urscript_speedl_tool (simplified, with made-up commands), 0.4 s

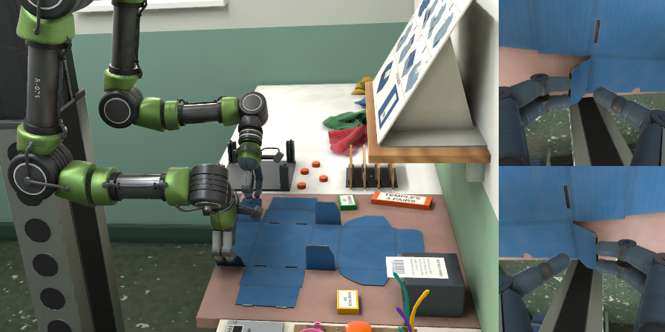R -90 723 1245, 4 98 18, -19 18 -97, 27, tips 0 -21 129, 12 22 130, -12 23 130. L -43 723 1491, -3 98 -18, -18 -18 -97, 24, tips 0 21 130, 12 -19 129, -12 -19 128. Base. Camera 776, -3 39 92, 100 7 0

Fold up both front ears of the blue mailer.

right: speedl(in_tool([0.001, -0.075, -0.005, 0.53, 0.00, 0.00]), a=5)
right: rq_move(214)
right: set_thumb([0.000, 0.000, 0.000])
right: set_index([0.000, -0.003, 0.000])
right: set_middle([0.000, 0.000, 0.000])
left: speedl(in_tool([0.001, 0.072, -0.008, -0.55, -0.01, 0.00]), a=5)
left: rq_move(214)
left: set_thumb([0.000, 0.000, 0.000])
left: set_index([0.000, 0.000, 0.003])
left: set_middle([0.000, 0.000, 0.004])
set_base([0.000, 0.000, 0.000])
